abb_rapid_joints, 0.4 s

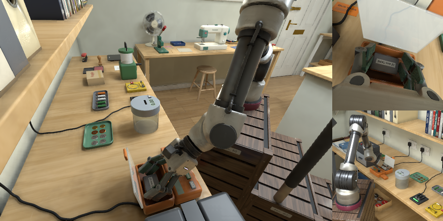R joints -86 40 110 72 -29 141, 442 515 39, 51 52 -69, 71 -71 -1, 70. Camera 293 750 480, 35 -75 -56, -89 -45 4
MoveAbsJ [-85.6,40.3,110.0,72.5,-29.3,140.6], vmax, fine, tool0;
g_MoveTo 69.7;

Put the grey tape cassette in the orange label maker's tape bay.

MoveAbsJ [-85.6,40.5,110.0,72.3,-29.3,140.9], vmax, fine, tool0;
g_MoveTo 80.5;
